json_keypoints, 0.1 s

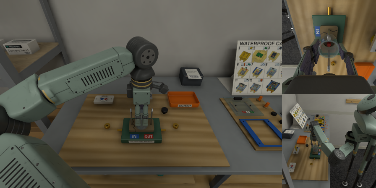R 587 -2 974, 0 0 -100, 100 0 0, 51. Base. Head 0 39. Camera 242 0 1358, 78 0 -63, 0 -100 0
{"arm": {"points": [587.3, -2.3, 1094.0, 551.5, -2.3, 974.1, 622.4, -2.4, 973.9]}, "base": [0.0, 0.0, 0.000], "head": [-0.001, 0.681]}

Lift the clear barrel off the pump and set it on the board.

{"arm": {"points": [587.3, -2.3, 1098.5, 555.3, -2.3, 978.6, 618.7, -2.4, 978.4]}, "base": [-0.1, 0.1, 0.000]}
